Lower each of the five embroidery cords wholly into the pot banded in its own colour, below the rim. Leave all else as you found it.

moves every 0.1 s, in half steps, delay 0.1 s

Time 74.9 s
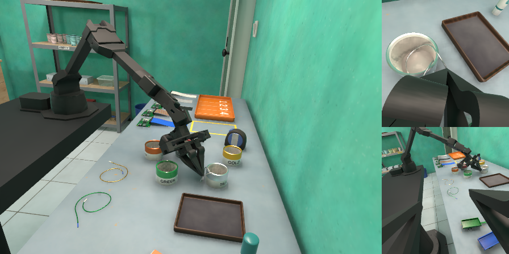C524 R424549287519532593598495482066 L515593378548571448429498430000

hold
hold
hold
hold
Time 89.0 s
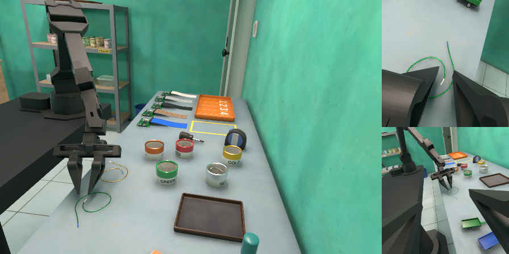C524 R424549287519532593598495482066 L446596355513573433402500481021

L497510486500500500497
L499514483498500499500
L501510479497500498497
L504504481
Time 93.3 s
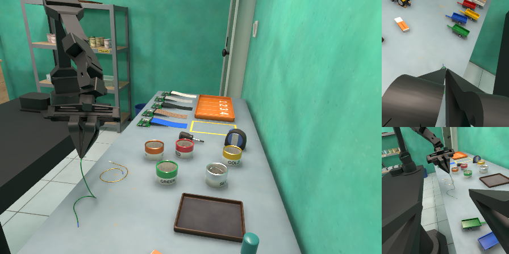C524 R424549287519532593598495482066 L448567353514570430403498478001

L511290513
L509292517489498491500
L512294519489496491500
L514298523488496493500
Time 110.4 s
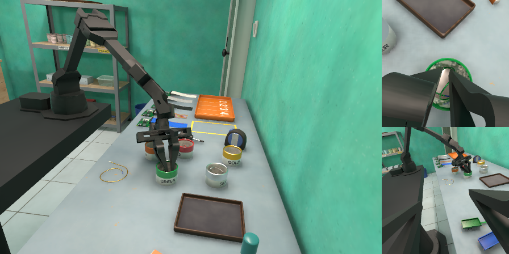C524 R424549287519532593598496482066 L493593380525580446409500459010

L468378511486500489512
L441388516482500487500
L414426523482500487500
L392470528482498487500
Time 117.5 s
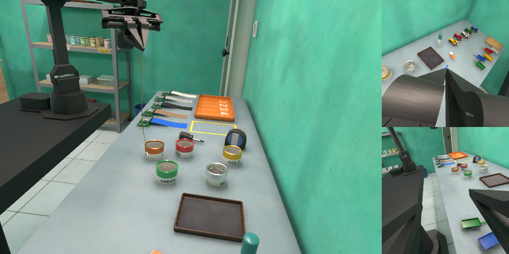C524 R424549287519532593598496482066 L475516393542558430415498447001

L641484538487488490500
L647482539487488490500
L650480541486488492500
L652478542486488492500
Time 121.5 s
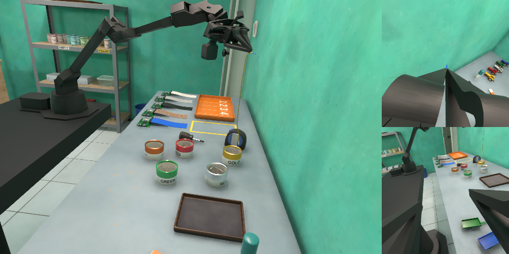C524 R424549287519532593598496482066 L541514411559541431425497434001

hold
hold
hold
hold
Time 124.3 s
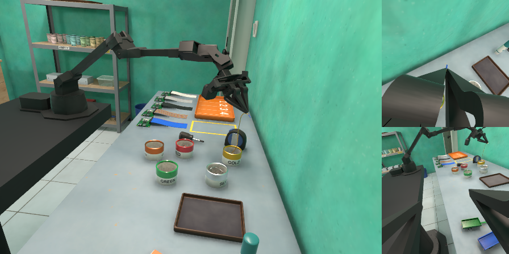C524 R424549287519532593598496482066 L544557405549565442425497434001

L492546514510500503500
L493538512508500502500
L496536511508500502500
L494544510510500503500
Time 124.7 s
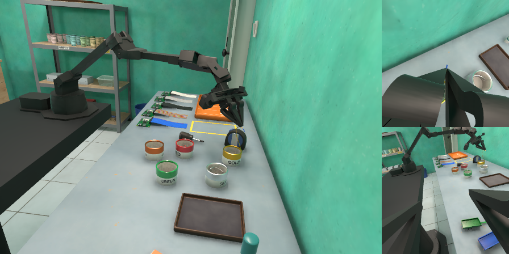C524 R424549287519532593598496482066 L543568407546570445425498434001

L495546509510498503500
L494538506
L497522501504500500500
hold
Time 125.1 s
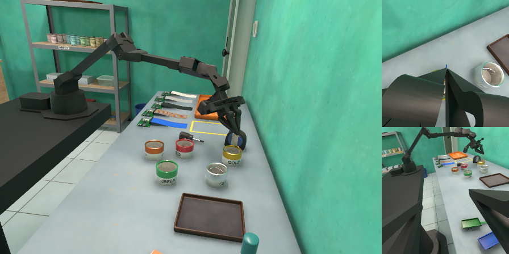C524 R424549287519532593598496482066 L542576409545574449426499433001

L499496497
hold
hold
L498472492497500493500
L494460487495500490500
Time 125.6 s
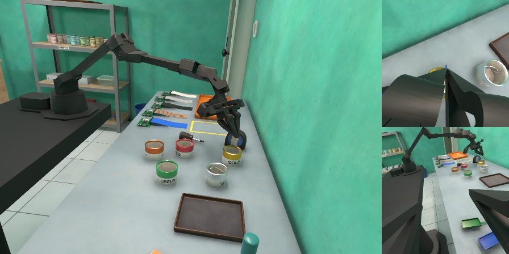C524 R424549287519532593598496482066 L541578409544574450426499433001

L488452481492500486500
L486438477490500482500
L491430480
L497442486490498482500
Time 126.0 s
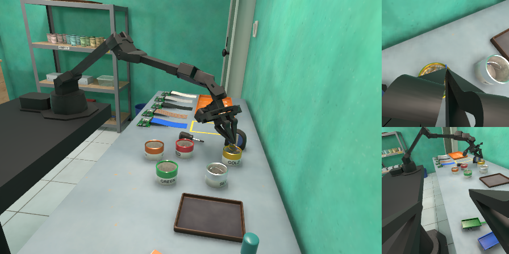C524 R424549287519532593598496482066 L539583408544574449425498433001

L499470495492498486500
L502494501494498491500
L502500504
L504504505
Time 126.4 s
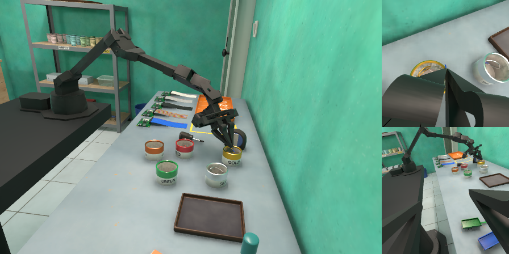C524 R424549287519532593598496482066 L538586407546571447426499433001

L503502507
L504498505
L505492503498498499500
hold
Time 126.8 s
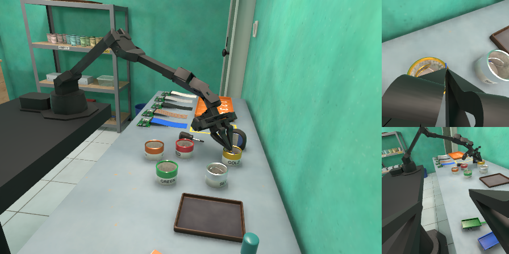C524 R424549287519532593598496482066 L537588407547570446426499433001

hold
hold
hold
L513476506
L518474509501498498500
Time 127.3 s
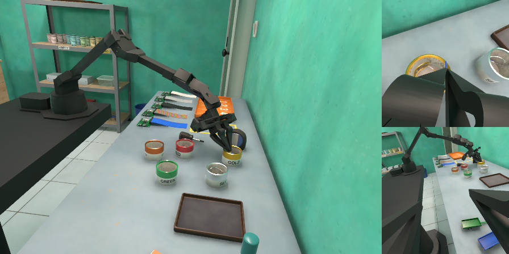C524 R424549287519532593598496482066 L537589407547571447426498433001

L525476513506500501500
L528482512510500506500
L527490509515502509500
L524496503517502510500
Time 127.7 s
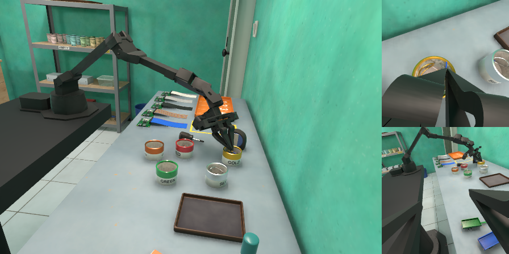C524 R424549287519532593598496482066 L539589409545573449426498433001

L517496499515502507500
L510494495511502504500
hold
L507482492
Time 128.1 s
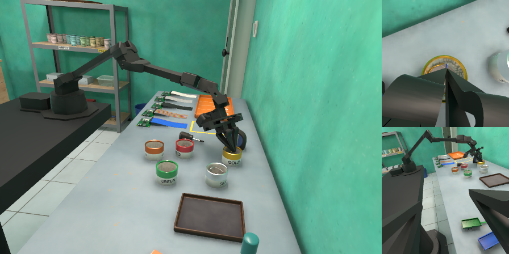C524 R424549287519532593598496482066 L541591410540580455426499433001

hold
hold
L506478494499500497509
hold
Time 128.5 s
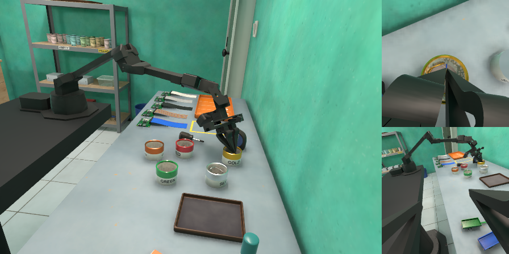C524 R424549287519532593598496482066 L541591410539581456426499433001

hold
hold
L507464492497502493500
L509438494496502491500
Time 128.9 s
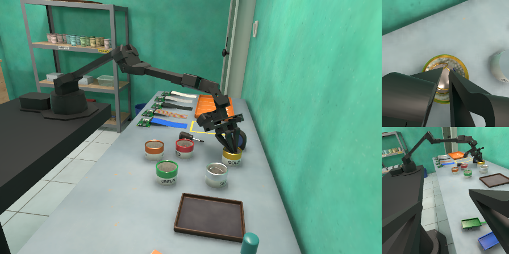C524 R424549287519532593598496482066 L541592410538582457426499433010

L508404491496502488500
L508366491495500485500
L499332495491500483510
L482308506489500479500
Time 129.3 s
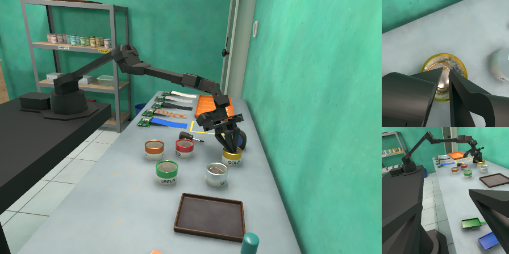C524 R424549287519532593598496482066 L540591410537582457426498433010

L457308521487500478516
L433324537486498477500
L421338550484498476513
L414346553482496475500
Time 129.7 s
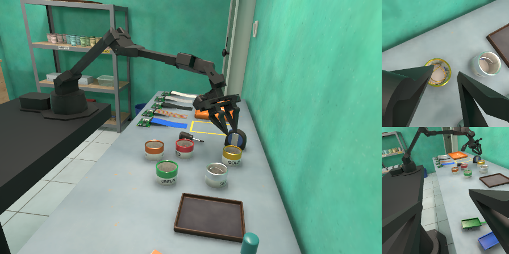C524 R424549287519532593598496482066 L535574411540579453425499434034

L417358553483496478509
L424368545484496481500
L436384536487496483503
L452400525489498484500
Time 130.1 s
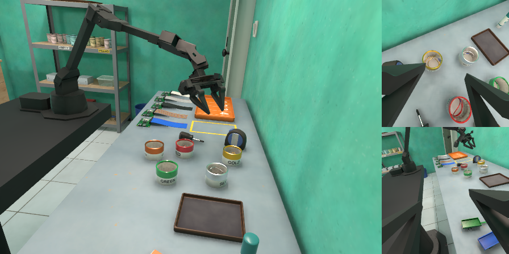C524 R424549287519532593598496482066 L523560419545573449426499433056

L469418516
L482434510
hold
L495446504
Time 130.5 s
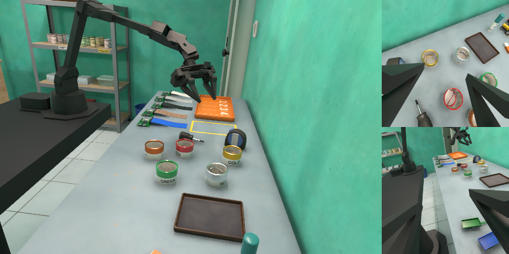C524 R424549287519532593598496482066 L517554422547570446426499433059

hold
L498446503497498489500
hold
hold
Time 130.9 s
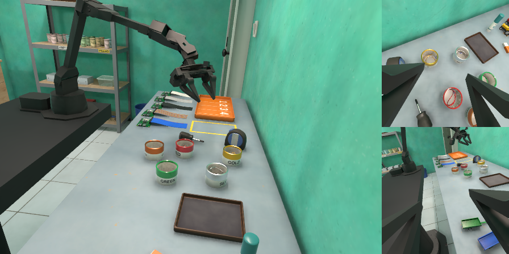C524 R424549287519532593598496482066 L517554422547570446426499433059

hold
hold
hold
hold
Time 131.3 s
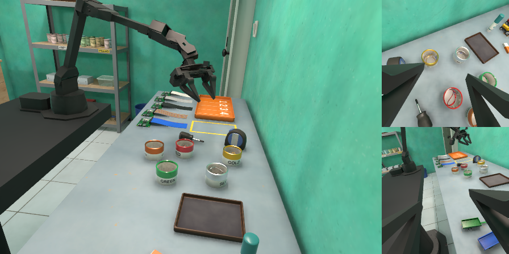C524 R424549287519532593598496482066 L517554422548570446426499433059

done
